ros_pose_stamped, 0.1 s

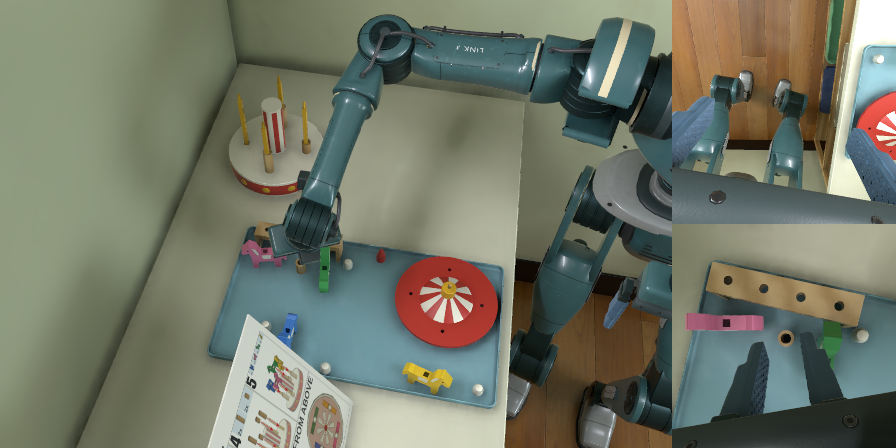R 310 -597 889, -34 -27 -90, -62 78 0, 28. L 349 -47 1060, 0 0 -100, 0 -100 0, 110. Base. Camera 877 -272 1870, -53 -24 -82, -40 91 -1
right_pose: {position: {x: 0.3098, y: -0.5969, z: 0.8891}, orientation: {x: 0.322, y: -0.920, z: 0.072, w: 0.210}}
right_gripper: {position: 0.0276}
left_pose: {position: {x: 0.3495, y: -0.0467, z: 1.0604}, orientation: {x: -1.000, y: 0.000, z: 0.000, w: 0.000}}
left_gripper: {position: 0.1100}
base: {forward: 0.0000, left: 0.0000, turn_left: 0.000}

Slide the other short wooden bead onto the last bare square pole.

right_pose: {position: {x: 0.3217, y: -0.5920, z: 0.8725}, orientation: {x: 0.322, y: -0.920, z: 0.072, w: 0.210}}
left_pose: {position: {x: 0.3493, y: -0.0467, z: 1.0605}, orientation: {x: -1.000, y: 0.000, z: 0.000, w: 0.000}}
base: {forward: 0.0001, left: -0.0001, turn_left: 0.000}
